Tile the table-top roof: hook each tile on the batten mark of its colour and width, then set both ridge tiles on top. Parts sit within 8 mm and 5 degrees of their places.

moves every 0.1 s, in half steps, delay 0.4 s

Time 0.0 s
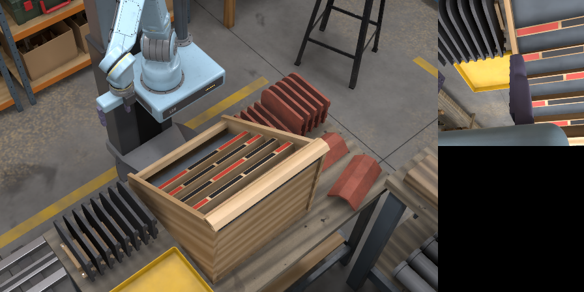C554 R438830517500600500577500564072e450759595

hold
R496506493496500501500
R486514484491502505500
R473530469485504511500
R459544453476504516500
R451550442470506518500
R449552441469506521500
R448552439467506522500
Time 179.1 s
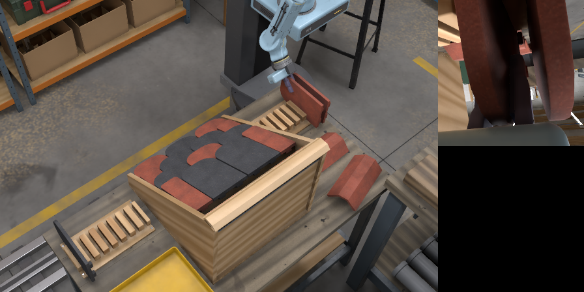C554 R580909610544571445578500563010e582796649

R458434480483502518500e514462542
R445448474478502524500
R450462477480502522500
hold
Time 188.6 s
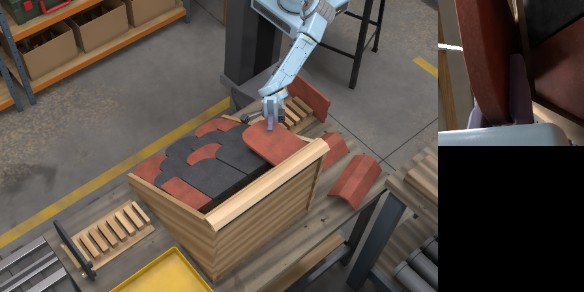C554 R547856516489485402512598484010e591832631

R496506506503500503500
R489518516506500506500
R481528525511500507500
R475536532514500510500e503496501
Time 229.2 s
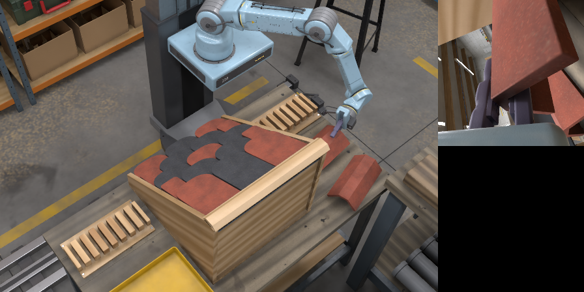C554 R610913556446526420520596517010e594835618

R499428498
R498408494497500503500
R496392487
R492390484
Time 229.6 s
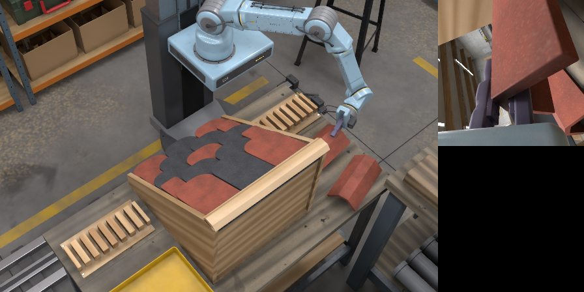C554 R610911557446527420521596518009e593833619

R491388480
R492390482
R494388481497502503500
R494388481
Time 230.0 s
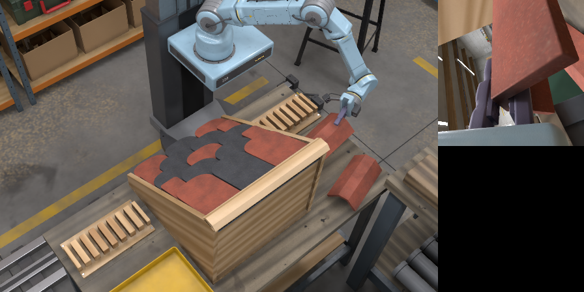C554 R609891555446527420521596518009e588819620

R493386479
R491388480
R491386480
R492390482
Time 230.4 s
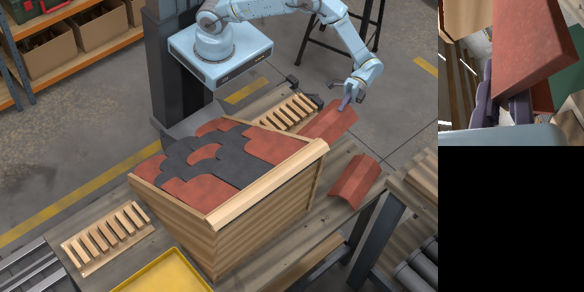C554 R608868551446526420521596518009e580804620

R491388480
R491388478
R484394472
R477402461499502503500
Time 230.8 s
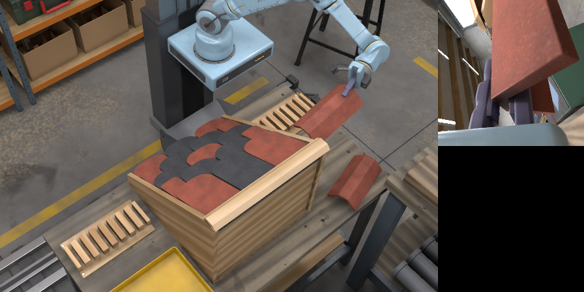C554 R606841546446526420521596518009e570791622

R462416443
R453438427
R442466416
R437488413
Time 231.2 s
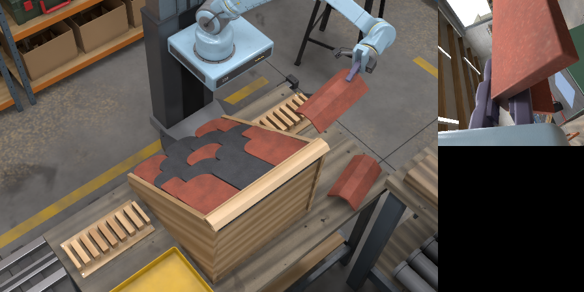C554 R603821541446526420521596518009e564786621

R434502410
R434508410497502503500
R434510410
R434510410
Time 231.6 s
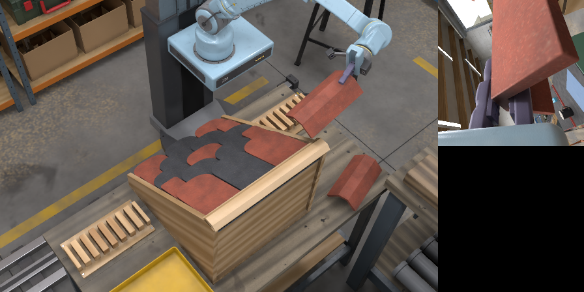C554 R593810524445527421521596518009e558784615

R434512408498502501500
R439516413
R441522412
R442522416
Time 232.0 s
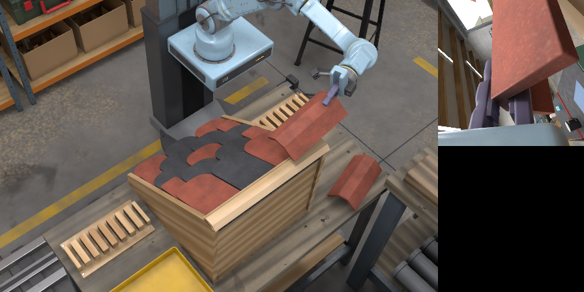C554 R579812504445526421521596517009e552787605

R457520434
R473516456497502503500
R489510480
R498504494499500503500
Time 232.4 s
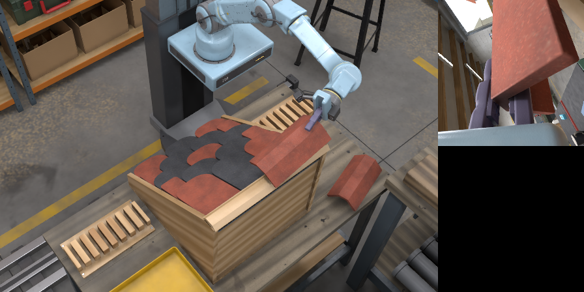C554 R565816483444527421521596517009e546797590

hold
hold
R501498502497500503500 B500498500
B500491500
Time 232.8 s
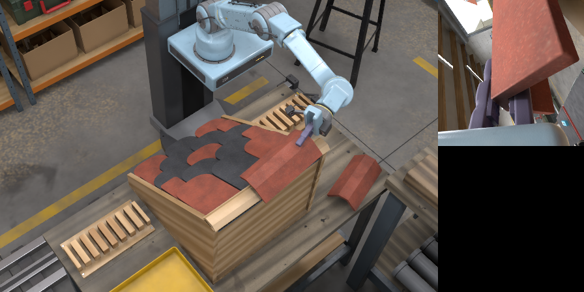C554 R561819477444526422521596517009e545802585

B499478500
B499463500
B500451500
B500446500
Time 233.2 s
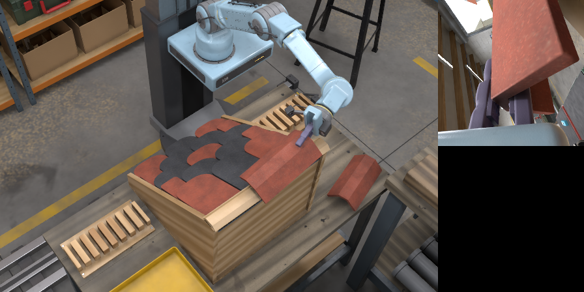C554 R561819476443526422521596517009e545801585

B499448500
B499456500
B499466500
B500482500
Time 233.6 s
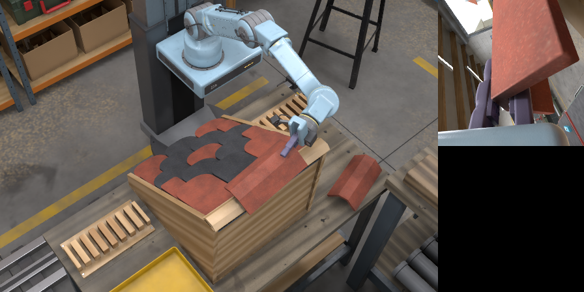C554 R547819466443526422521596517009e534801576

hold
hold
hold
hold
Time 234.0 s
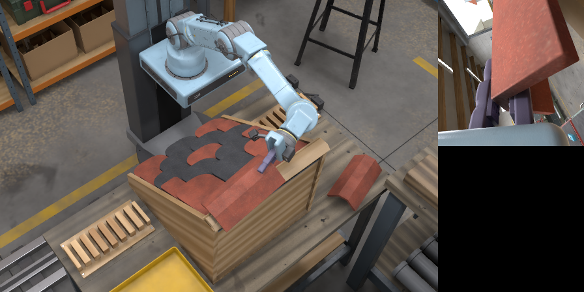C554 R532819454443526422521596517009e518801563

hold
hold
R497512499
R495526497497498503500
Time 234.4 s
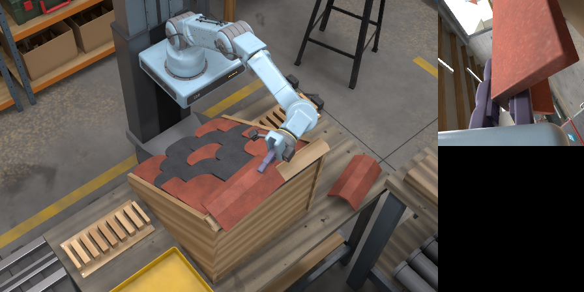C554 R534819455443526422521596517009e518801563

R495530497
R497524499
R500518500
R500514500
hold
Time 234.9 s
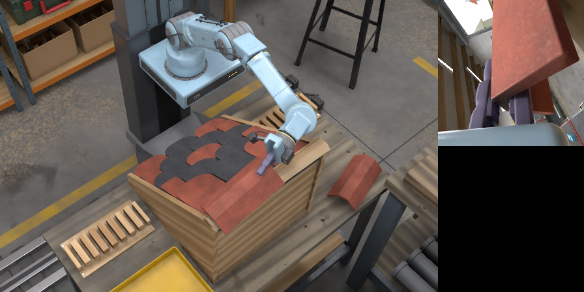C554 R533823454444525421520597516009e518801563

hold
hold
hold
hold
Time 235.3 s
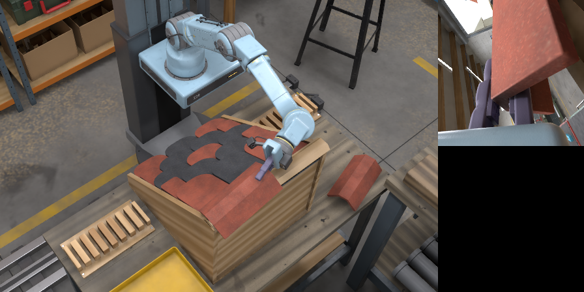C554 R533827454444525421520597516009e518802563

R501498502
R501498504
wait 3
R501500502502500499524
hold
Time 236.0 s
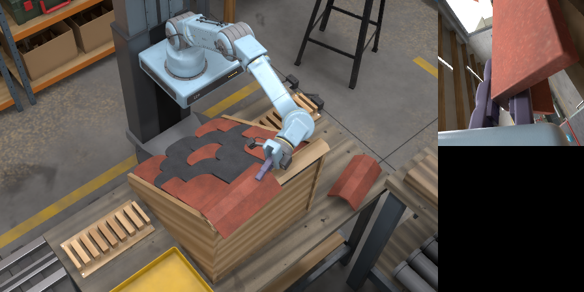C554 R533827454444524421520597516009e518802563

hold
hold
hold
hold
R500500500
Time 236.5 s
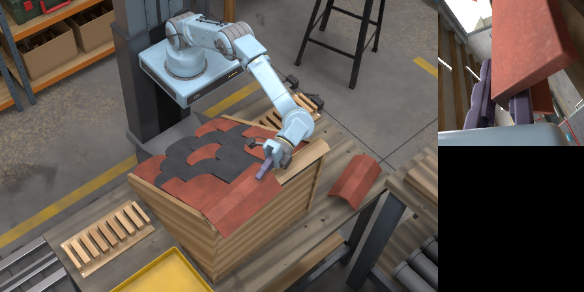C554 R533827454444525421520597516018e518802563

R501504502503500495500
R503508501507502489500
R503516503513502483500
R506524504518500477500
R504522505518500477500
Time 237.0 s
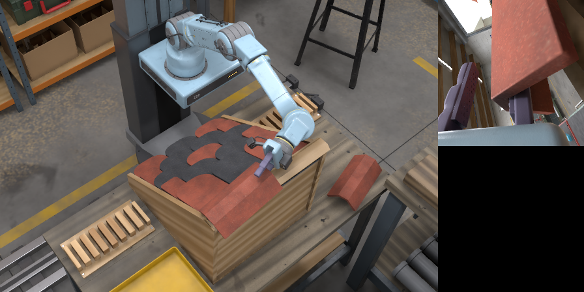C554 R533827454444525421520597517034e518802563

R508518506515500482500
R523514518511500488500
R542506532
R561502549
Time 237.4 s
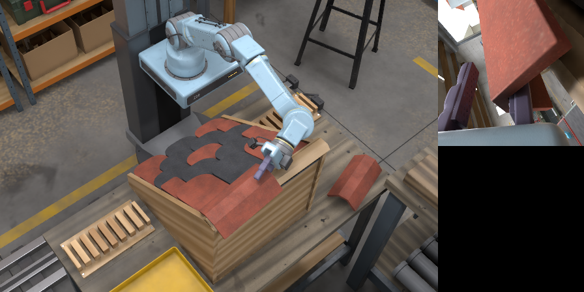C554 R534831455448540424533591526034e516802561

R566498554
R556476549499498503500
R540458537497496503500
R523456524497496503500
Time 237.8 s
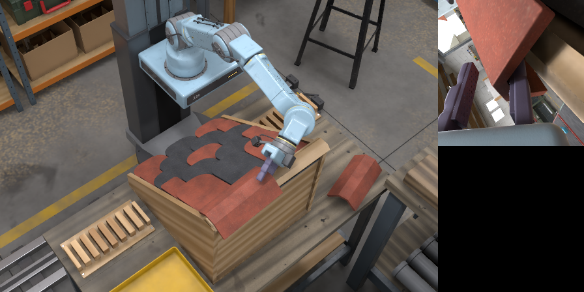C554 R539834459451549427539586532034e516801562

R513464515499496504500
R506482506
hold
R500498500
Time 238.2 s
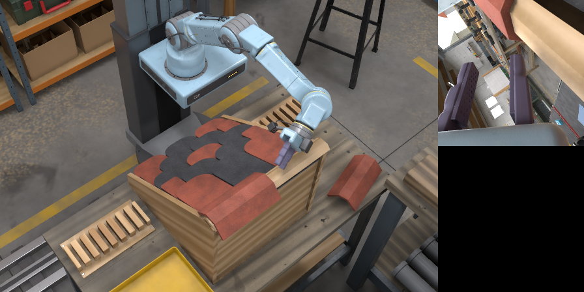C554 R550829469452547426538587531034e522798568

hold
B500501500
B500508500
B500520500
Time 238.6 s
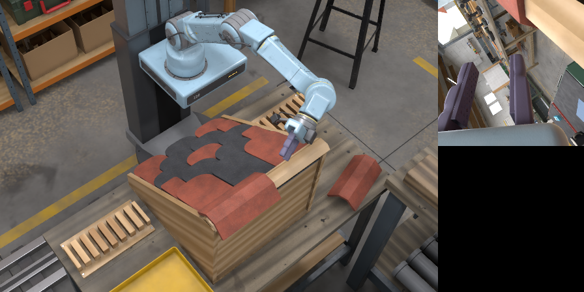C554 R552824471452546425535588531034e522796570

B500534500
B501546500
B501554500
B500559499
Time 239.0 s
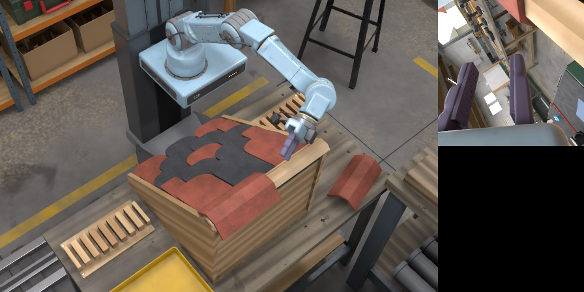C554 R552824471453546425535588532034e523796571

B501558499
B501555500
B500548500
B501538500
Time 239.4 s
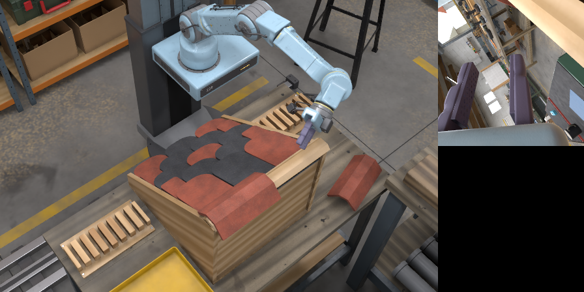C554 R567824483452546425535588532034e537796582

B501525500
hold
hold
hold
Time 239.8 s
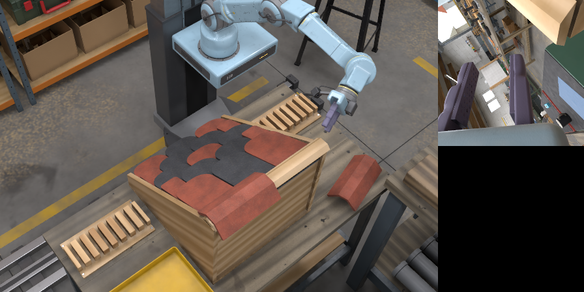C554 R587824500452546425535588531034e558796599

hold
hold
hold
R506512506499498503500
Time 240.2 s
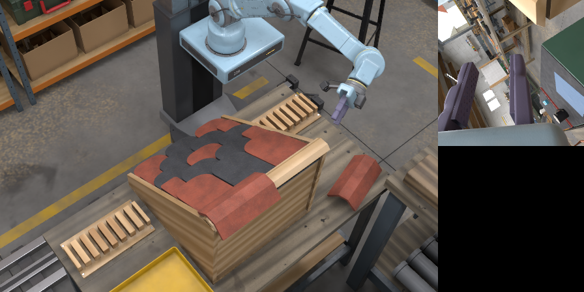C554 R590824502452546425535588531034e560796601

R516528516497494505500
R530550528496490508500
R540566537494488508500
R547578541494490508500
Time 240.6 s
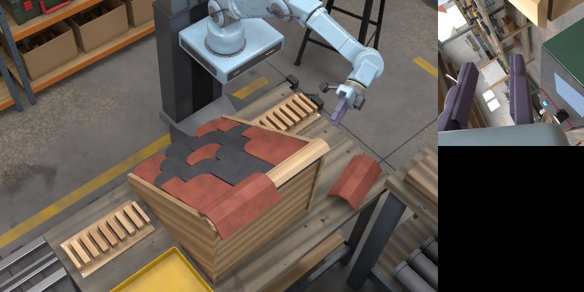C554 R590824502452546425535588531034e560796601

R548582543494492508500
R548582543496492506500
R549582545497492505500
R548580543497494505500
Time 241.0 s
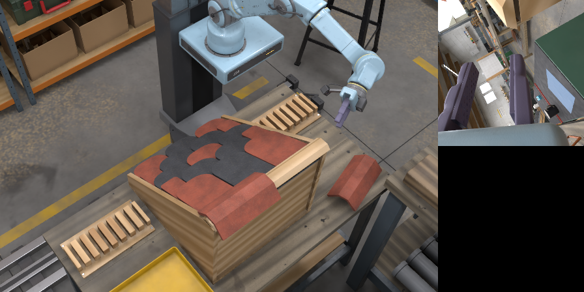C554 R596834507455541421529591531034e563795605

R546580544497496505500
R546582544497494505500
R548580543497494505500
R548580543497494505500
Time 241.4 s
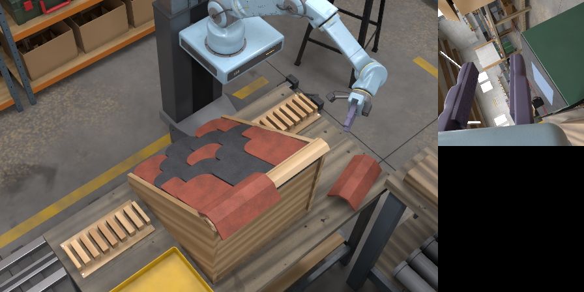C554 R606851517458536417523593529034e571799608

R548580543497494505500
R546578544497494503500
R548580543497496503500
R550580542499496504500
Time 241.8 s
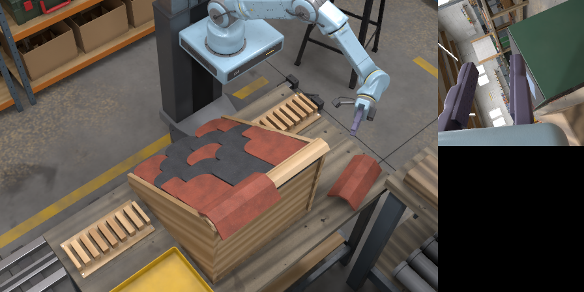C554 R617871528461533414517594528034e584810611

R550580542499494504500
R552578542497494503500
R554578541497494503503
R555576539497496505500
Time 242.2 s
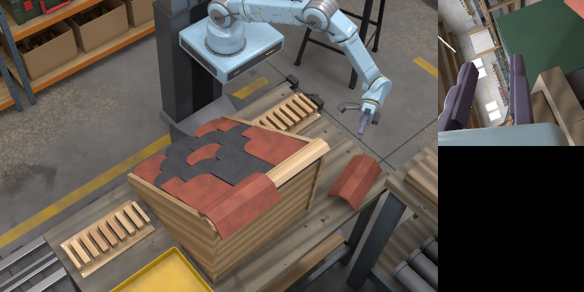C554 R626886536463530412514595526034e591819614

R552570535497496505500
R543556528499496503500
R527534516
R511516509500498500500
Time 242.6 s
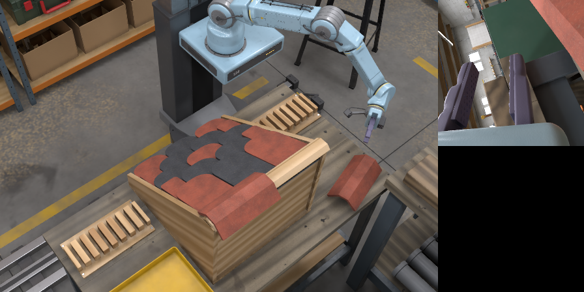C554 R639905546466527410510596525037e602840620

hold
hold
hold
hold
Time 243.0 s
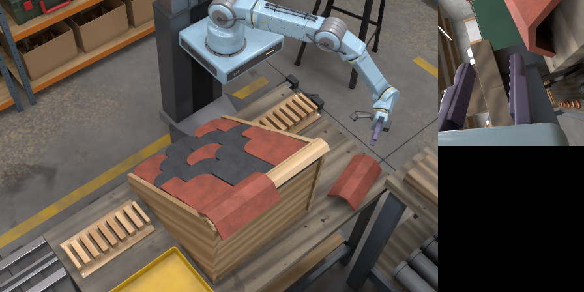C554 R646915552467525409508597524037e605850623

hold
hold
R499500498
hold
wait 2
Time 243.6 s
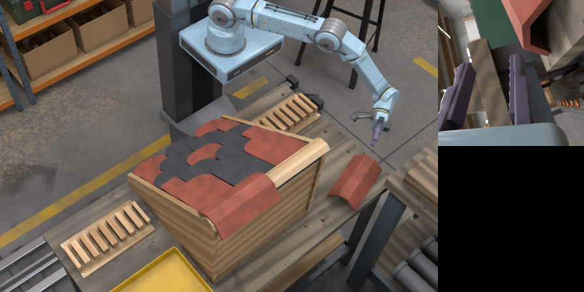C554 R647916552468525409507597524037e606851623

R499512498
R498528494
R493544485
R490550476
R485540463
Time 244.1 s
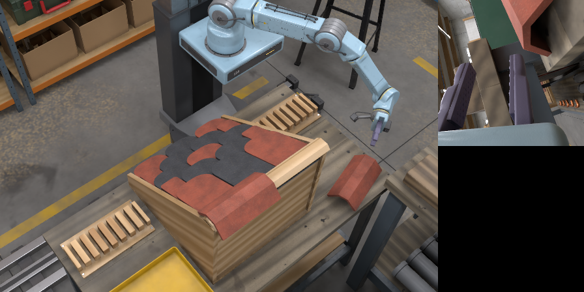C554 R647916552468525409507597524037e605851623

R482522453
R481508449
R480504448
R484504457
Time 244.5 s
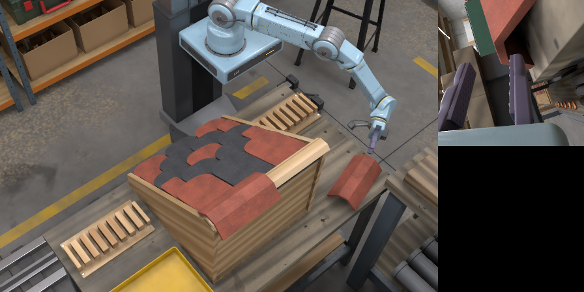C554 R645925548467525409507597524037e605859621

R487500468500502500497
R492490484499502498500
R496480493499502496491
R497470497498500494500
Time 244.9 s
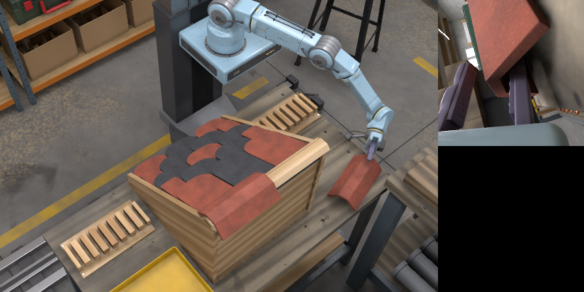C554 R641927536467525409507597524037e601865614

R496462493497502492493
R492456490497502492500
R492456490498502494494
R492460490498502494500
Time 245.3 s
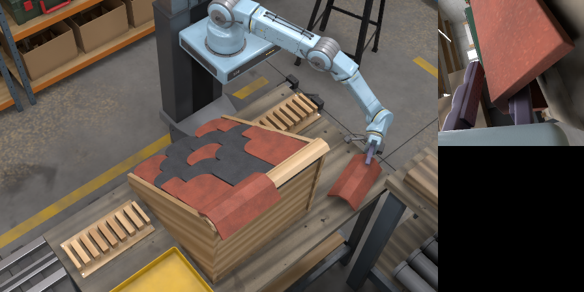C554 R640924533467525409510597523027e600862613

R495472491
R497484497
hold
hold
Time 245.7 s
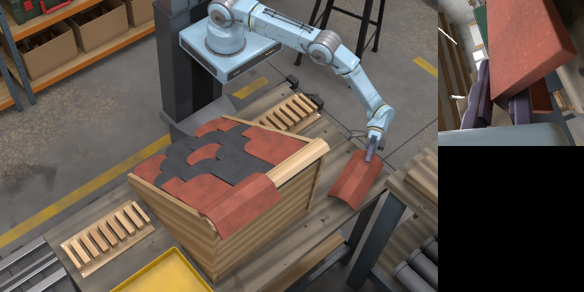C554 R638915531467525409515596522015e599853612

R500500500498500501485
hold
hold
hold
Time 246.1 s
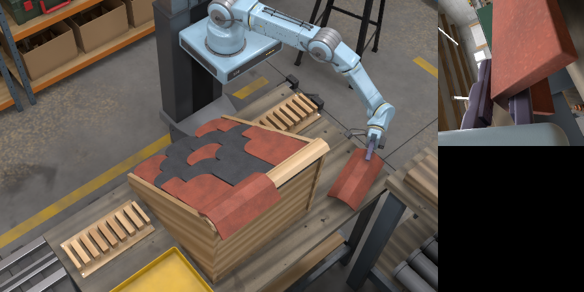C554 R637913531467526409515596522015e599851611

hold
hold
R501480502
R501460504
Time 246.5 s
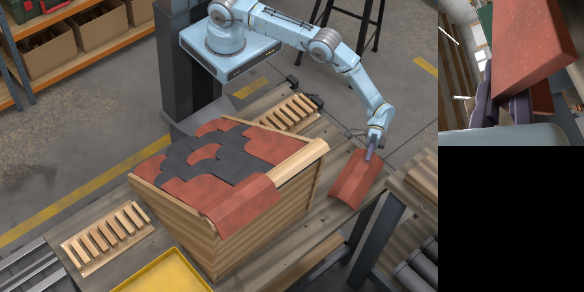C554 R638913531467525409515597521010e599852611

R503432508
R504414513
R504396520496502501500
R504390524
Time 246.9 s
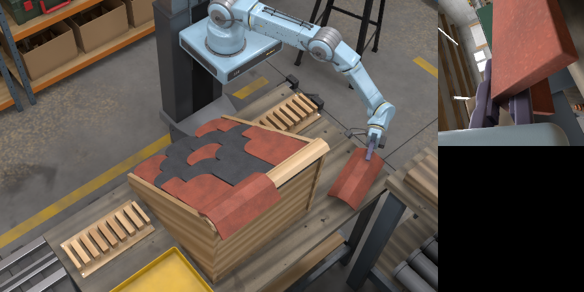C554 R638911531467526409516596522009e599850611

R504394524496504501500
R504394524
R506394523499502503500
R504390524499502503500
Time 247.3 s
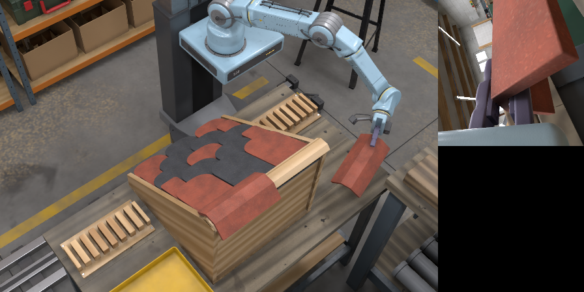C554 R638893534466526410516596522009e598836613

R504392524496504501500
R503394522
R505390522496502501500
R501392521
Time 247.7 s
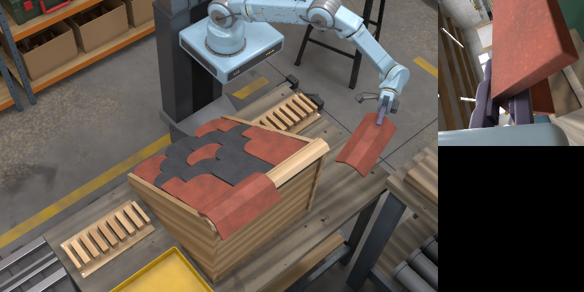C554 R639870539464526410517596522009e594820618

R494396513499504503500
R481396500498506501500
R462408475496506501500
R445426455496506501500
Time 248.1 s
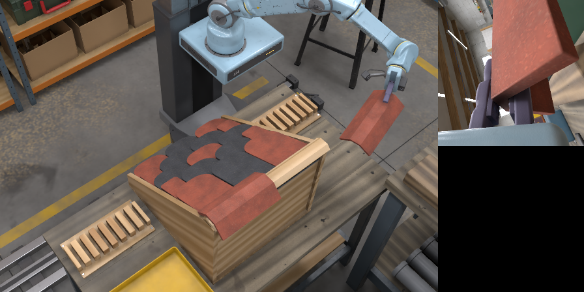C554 R640847544462526411517596520009e590808623

R433448438498508501500
R426462430499508503500
R425474426497508503500
R425478428496508501500
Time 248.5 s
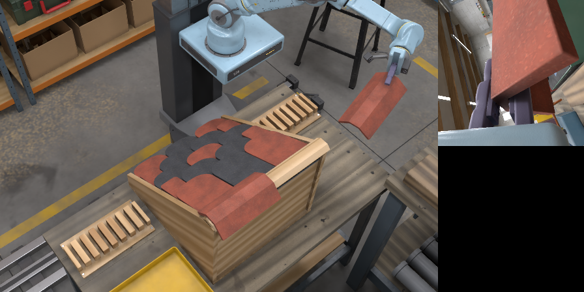C554 R634827542459526413518596520009e585800624

R425476426496508501500
R425476426499508503500
R425482428499508503500
R424486430497508503500
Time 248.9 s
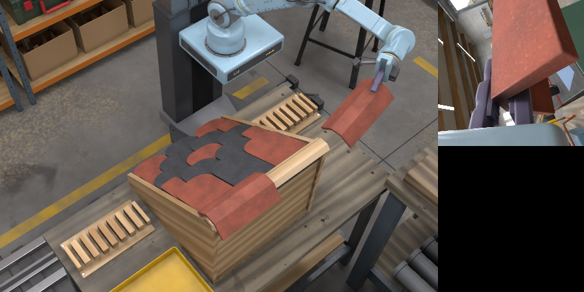C554 R619820527454526415519596519009e577796617

R418492430497506503500
R419498434498506501500
R417506435498506501500
R422512442497504503500
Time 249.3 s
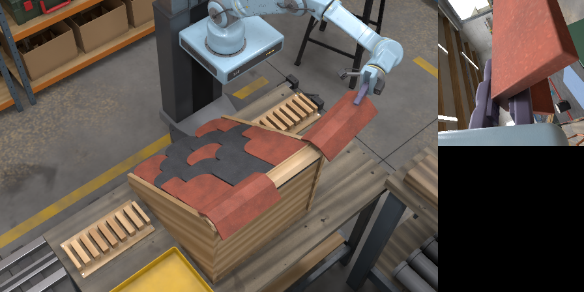C554 R600816508448526418520596518009e568797607

R439510457497502503500
R460504473
R484502489
hold
